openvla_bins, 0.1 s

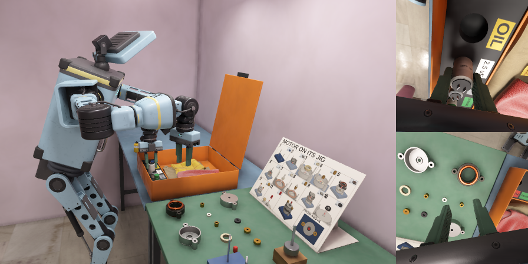R -54 109 1041, -5 96 27, -76 -21 61, 36. L -230 168 1378, 5 100 5, 93 -7 36, 32. Base. Camera 642, 5 -96 -28

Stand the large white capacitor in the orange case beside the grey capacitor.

128 128 128 128 128 128 83 128 130 128 128 128 128 0 128 128 128
